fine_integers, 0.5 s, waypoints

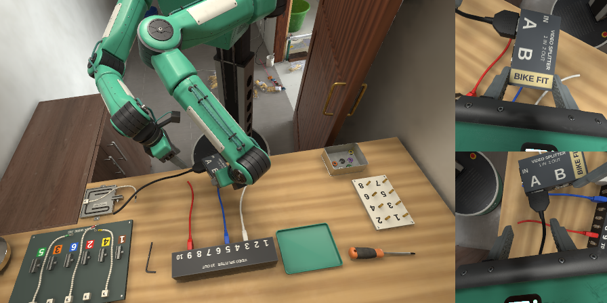R 572 178 217, -23 30 -93, 56 82 13, 60. L 547 325 167, -11 -49 -86, -83 52 -19, 65. Camera 850 552 830, -49 -33 -81, -48 87 -6
57238,17753,21650,-7971,-27009,-3211,5988,54737,32488,16684,12738,-24273,5621,6473

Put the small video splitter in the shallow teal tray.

60480,11799,24373,-7951,-27002,-3191,5988,54625,43434,15745,16525,-21648,6271,5459
